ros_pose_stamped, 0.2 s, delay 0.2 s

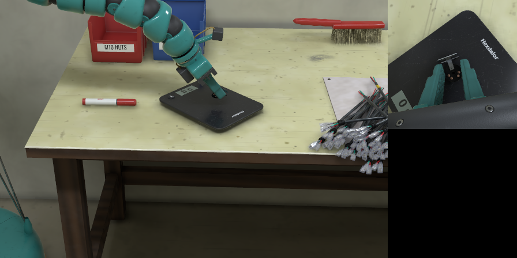R 810 -69 58, 53 22 -82, 39 -92 0, 24. Camera 805 -1392 731, -3 86 -51, 100 4 0
pose: {position: {x: 0.8097, y: -0.0688, z: 0.0576}, orientation: {x: -0.934, y: -0.192, z: -0.294, w: 0.058}}
gripper: {position: 0.0244}

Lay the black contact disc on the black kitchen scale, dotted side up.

pose: {position: {x: 0.8097, y: -0.0688, z: 0.0406}, orientation: {x: -0.934, y: -0.193, z: -0.294, w: 0.058}}
gripper: {position: 0.0198}
